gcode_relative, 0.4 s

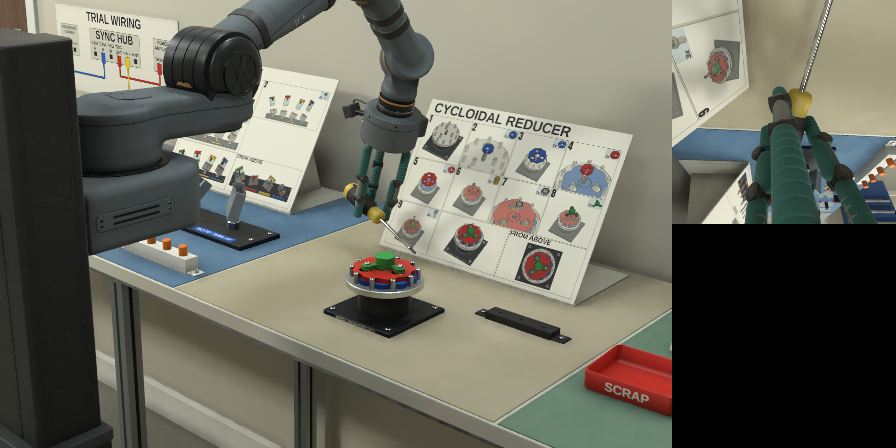R 661 75 99, 4 28 -96, -67 -70 -23, 43. Base. Camera -650 -1079 655, 69 65 -32, 69 -72 1

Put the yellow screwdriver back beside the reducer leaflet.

G91 G1 X10.7 Y47.6 Z-57.9 A-13.6 B2.0 C9.4 S33.9
